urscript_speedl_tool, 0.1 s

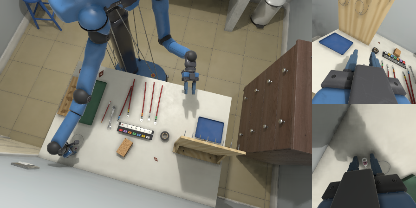R -557 1282 74, 0 100 0, -60 0 80, 36. L 212 1101 414, -2 33 -94, -99 -17 -4, 38. Base. Camera 2101, 0 96 29, 100 0 0

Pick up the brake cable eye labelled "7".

speedl(in_tool([-0.002, -0.001, 0.013, 0.00, 0.00, 0.00]), a=5) # right
rq_move(230) # right
speedl(in_tool([0.000, 0.000, 0.000, 0.00, 0.00, 0.00]), a=5) # left
rq_move(152) # left
set_base([0.000, 0.000, 0.00])
